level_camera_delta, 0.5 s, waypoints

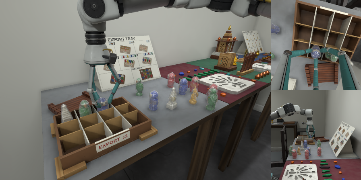R -122 248 443, -2 100 0, -97 -1 -25, 32, tips 0 -23 199, 19 11 199, -20 11 199. Base. Camera 320, 0 41 91, 100 1 0

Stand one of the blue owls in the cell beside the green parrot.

R500499500500500500505t500497500i502502500m498502500 B500500500
